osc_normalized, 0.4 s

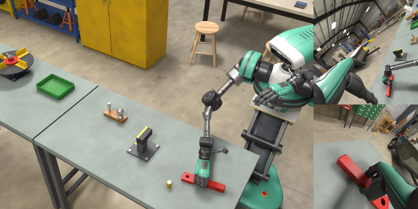R 660 -159 20, 0 -1 -100, 92 39 0, 25, tips 16 27 124, 20 69 125, 4 66 125, -12 63 122, -28 65 110. L 418 -14 467, 35 -24 -91, -67 62 -42, 96, tips 15 12 123, 21 -106 124, 4 -106 125, -13 -107 122, -28 -104 102. Base. Camera 1690 140 1482, -65 -38 -66, -52 85 2

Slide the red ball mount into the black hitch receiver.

[-0.001, 0.000, 0.117, 0.000, 0.000, 0.000, 0.79, 0.000, 0.000, 0.000, 0.000, 0.000, 0.000, 0.000, 0.000, 0.000, 0.000, 0.000, 0.000, 0.000, -0.010, 0.000, 0.000, 0.000, 0.000, 0.000, 0.000, 0.000, -1.00, 0.000, 0.000, 0.000, 0.000, 0.000, 0.000, 0.000, 0.000, 0.000, 0.000, 0.000, 0.000, 0.000, 0.000, 0.000, 0.000, 0.000, 0.000]
